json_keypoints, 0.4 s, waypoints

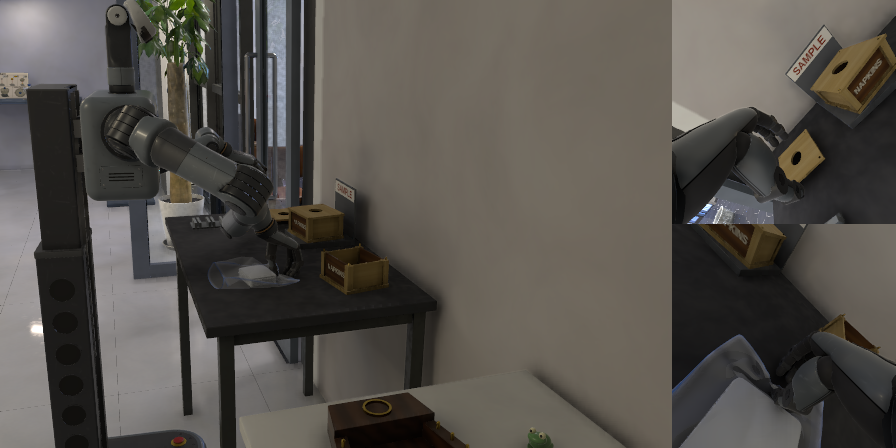R 450 -2 837, -4 -1 -100, 95 30 -4, 19, tips 17 30 124, 25 65 125, 6 65 125, -14 65 121. L 433 521 984, 25 21 -95, -97 -1 -26, 66, tips 16 -5 123, 27 -88 125, 6 -88 124, -16 -88 121. Base. Camera 151 -1732 1460, 25 93 -26, 97 -25 2
{"right": {"points": [455.1, -0.9, 957.0, 431.5, -7.9, 837.9, 468.5, 3.8, 836.2], "thumb": [16.9, 29.5, 123.7], "index": [25.1, 64.8, 124.8], "middle": [5.6, 65.1, 124.7], "ring": [-14.2, 64.6, 121.1]}, "left": {"points": [403.3, 495.9, 1097.4, 391.5, 520.7, 973.0, 474.6, 521.4, 994.9], "thumb": [16.2, -5.4, 123.4], "index": [27.3, -87.8, 124.6], "middle": [5.6, -87.9, 124.1], "ring": [-16.3, -88.0, 120.8]}, "base": [0.0, 0.0, 0.000]}

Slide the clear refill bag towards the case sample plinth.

{"right": {"points": [451.9, -2.6, 956.7, 435.6, -7.3, 837.3, 457.9, -0.3, 836.3], "thumb": [16.9, 36.4, 123.8], "index": [23.8, 56.3, 124.8], "middle": [5.6, 56.1, 124.8], "ring": [-13.9, 56.4, 121.1]}, "left": {"points": [403.3, 495.8, 1097.5, 391.5, 520.6, 973.1, 474.6, 521.3, 995.0], "thumb": [16.3, -5.2, 123.4], "index": [27.7, -88.0, 124.6], "middle": [5.6, -88.1, 124.1], "ring": [-16.8, -88.2, 120.6]}}
